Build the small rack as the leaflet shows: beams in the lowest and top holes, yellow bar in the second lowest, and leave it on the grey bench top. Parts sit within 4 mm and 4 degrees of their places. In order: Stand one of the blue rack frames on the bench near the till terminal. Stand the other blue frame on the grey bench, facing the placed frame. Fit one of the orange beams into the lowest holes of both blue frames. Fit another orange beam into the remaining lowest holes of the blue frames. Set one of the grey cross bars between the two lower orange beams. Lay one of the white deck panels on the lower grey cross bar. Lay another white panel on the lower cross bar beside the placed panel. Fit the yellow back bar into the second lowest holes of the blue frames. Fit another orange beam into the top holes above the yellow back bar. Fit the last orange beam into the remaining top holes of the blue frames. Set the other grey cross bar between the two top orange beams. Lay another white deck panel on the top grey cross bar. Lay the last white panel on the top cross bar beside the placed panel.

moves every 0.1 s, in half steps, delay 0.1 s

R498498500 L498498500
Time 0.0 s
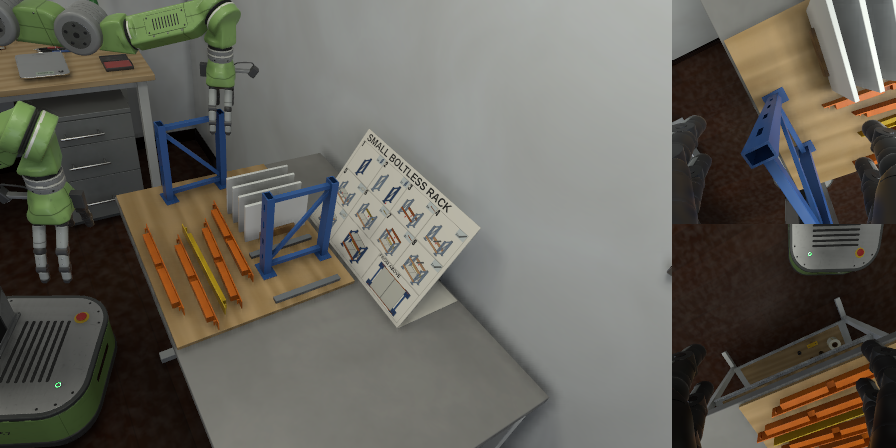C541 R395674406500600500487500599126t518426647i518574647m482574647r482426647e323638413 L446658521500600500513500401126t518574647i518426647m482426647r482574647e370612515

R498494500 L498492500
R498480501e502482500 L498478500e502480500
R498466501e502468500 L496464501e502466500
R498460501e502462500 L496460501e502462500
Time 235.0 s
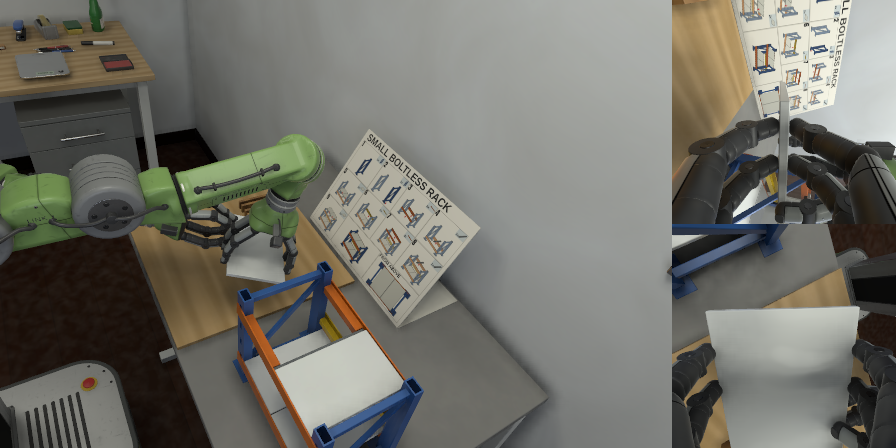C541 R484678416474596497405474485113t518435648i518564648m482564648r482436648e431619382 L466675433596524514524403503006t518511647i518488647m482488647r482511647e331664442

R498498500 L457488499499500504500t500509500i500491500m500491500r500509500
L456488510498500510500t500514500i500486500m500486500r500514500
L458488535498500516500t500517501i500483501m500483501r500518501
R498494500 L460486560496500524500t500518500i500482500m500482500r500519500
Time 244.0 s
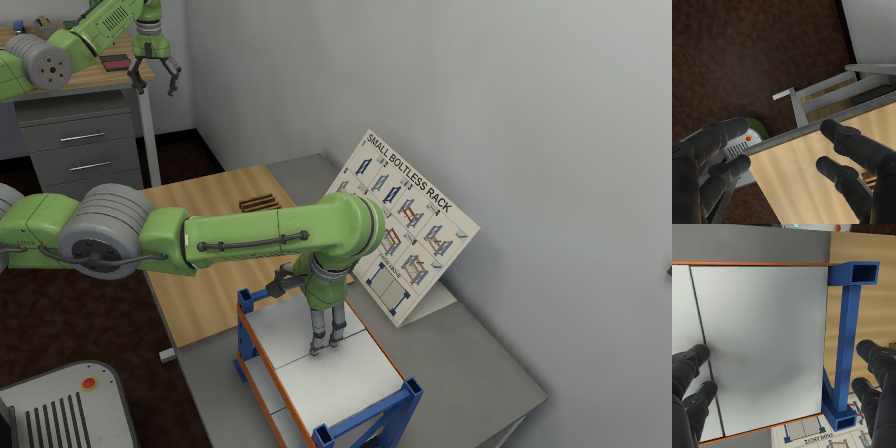C541 R510661373486597522449474582124t518430646i518569647m482570647r482430647e442614358 L397659547500600500599500514059t518538647i518462647m482462647r482538646e358621485

R505470489t500496500i500505499m500504499r500496499
R505460487i500504500r500496500
R501460494
R492466515498500500500m500501500
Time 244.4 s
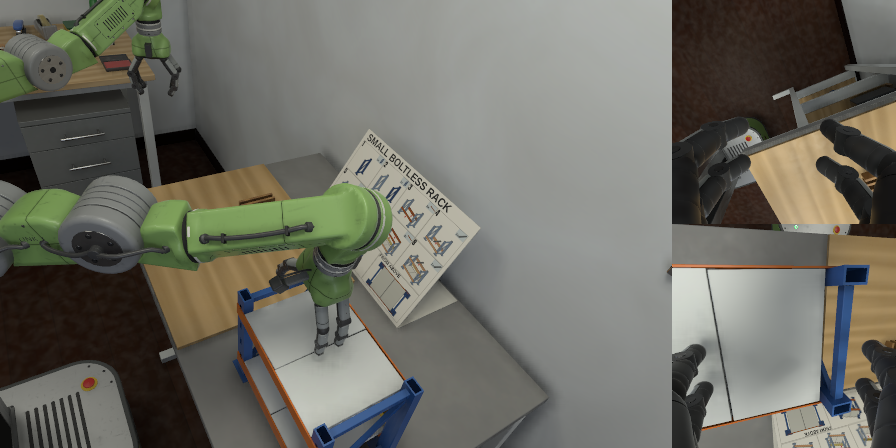C541 R511655371486597522449474582126t518426646i518574646m482573646r482426646e444610357 L397659547500600500599500514059t518538647i518462647m482462647r482538646e358621485

R481476541497500497500
R472486571495500497500
R464492594493500496500e472510547
R457498605489500493500e466510553
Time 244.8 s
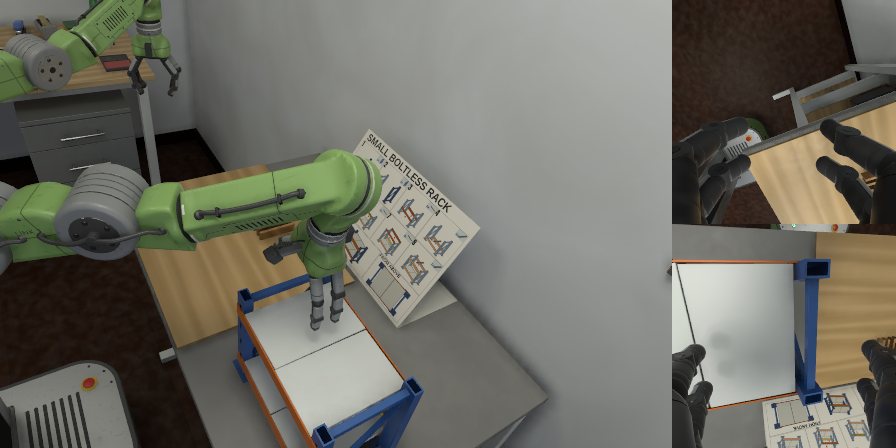C541 R507651381488597519449478583126t518426646i518574647m482574646r482426647e441608362 L397658547500600500599500514059t518538647i518462647m482462647r482538646e358621485

R456504609489500493500e466512553
R456506610489500493500e472508555
R458506609489500493500e474506555
R459504607489500493500
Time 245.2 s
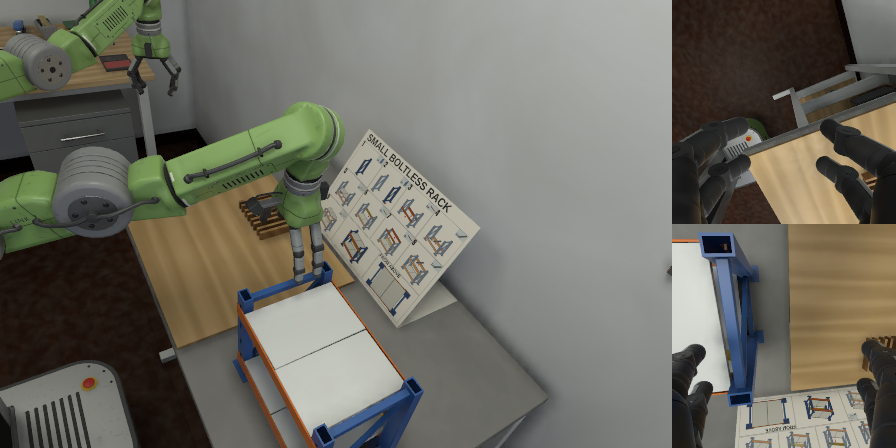C541 R499652405493599510448488585126t518426646i518574647m482574646r482426647e433610373 L397659547500600500599500514059t518538647i518462647m482462647r482538646e358621485

R459504605489500493500
R460502599491500494500
R463504590495500497500
R469502575497500497500
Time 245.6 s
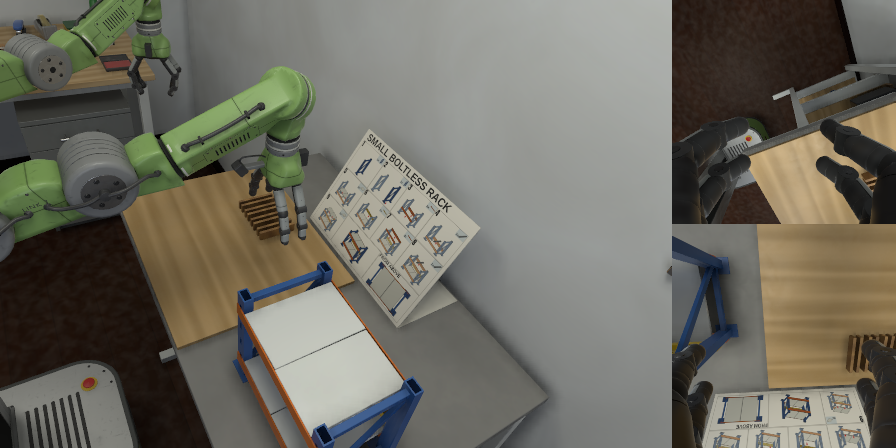C541 R490653427498600502448497585126t518426646i518574647m482574646r482426647e429612384 L397659547500600500599500514059t518538647i518462647m482462647r482538646e358621485

R477500558499498498500
R484498539499498498500
R488498524
R493500511
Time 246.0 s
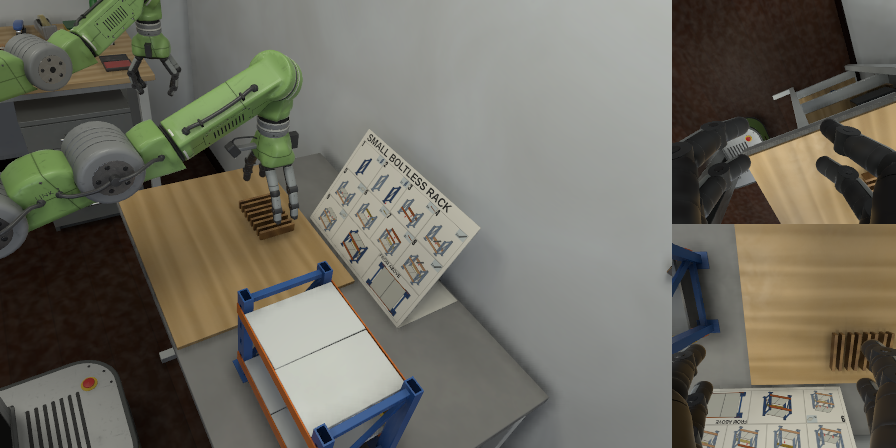C541 R486654439500600499447500585126t518426646i518574647m482574646r482426647e428612392 L397659547500600500599500514059t518538647i518462647m482462647r482538646e358621485

hold
hold
hold
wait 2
R499500496
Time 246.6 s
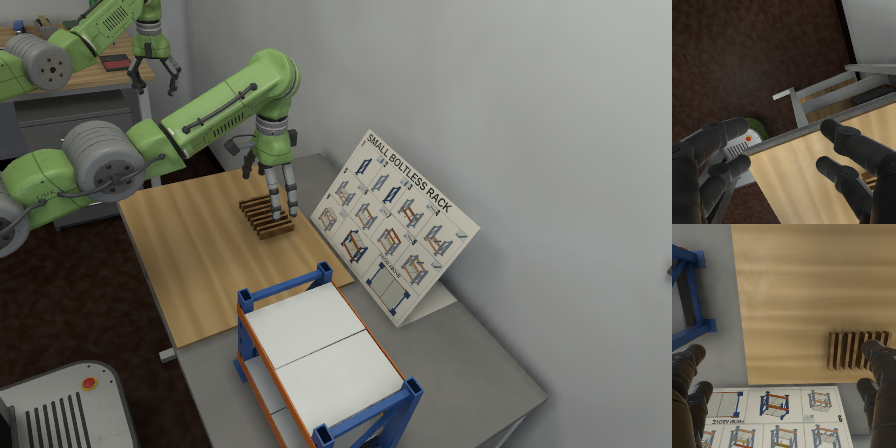C541 R486654440500600500447500585126t518426646i518574647m482574646r482426647e428612393 L397659547500600500599500514059t518538647i518462647m482462647r482538646e358621485

R500500494
hold
hold
R499498498
hold
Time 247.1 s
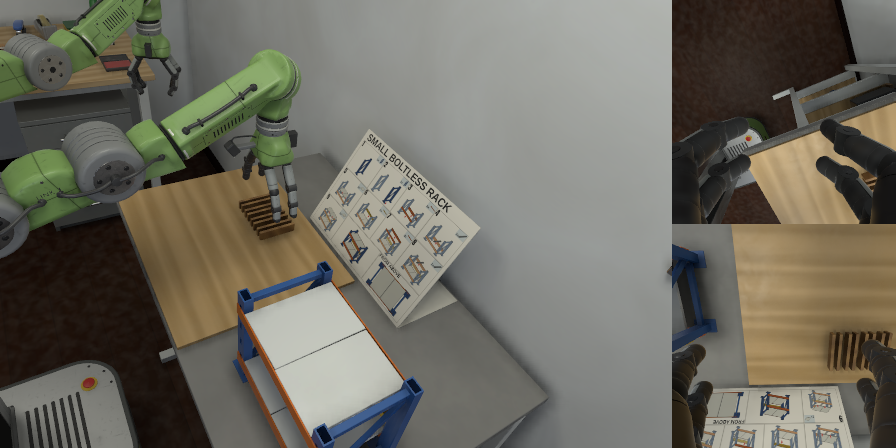C541 R486654439500600500447500585126t518426646i518574647m482574646r482426647e428612393 L397659547500600500599500514059t518538647i518462647m482462647r482538646e358621485

hold
hold
hold
hold
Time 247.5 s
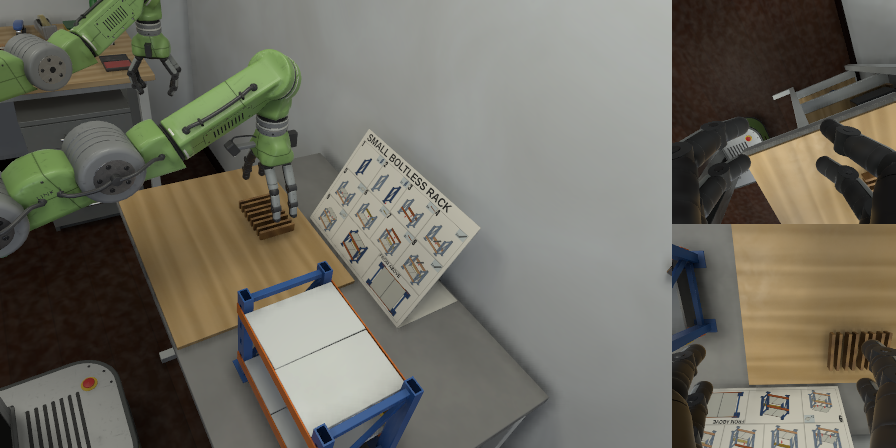C541 R486654440500600500447500585126t518426646i518574647m482574646r482426647e428612393 L397659547500600500599500514059t518538647i518462647m482462647r482538646e358621485

hold
hold
hold
hold
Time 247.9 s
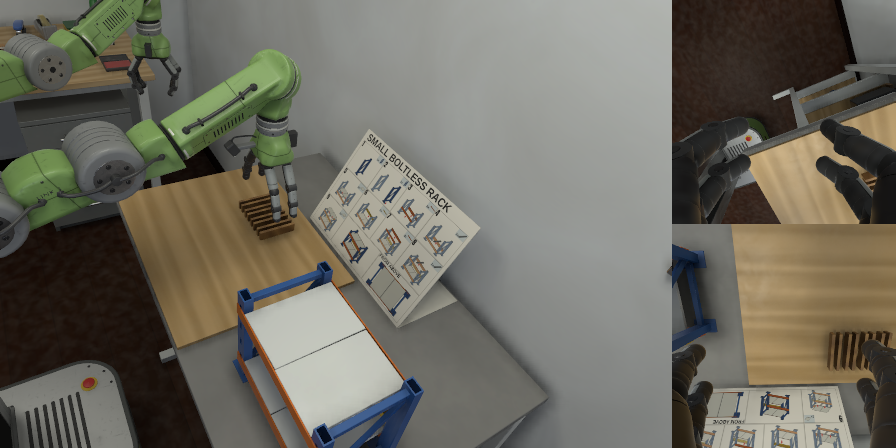C541 R486654440500600500447500585126t518426646i518574647m482574646r482426647e428612393 L397659547500600500599500514059t518538647i518462647m482462647r482538646e358621485

done
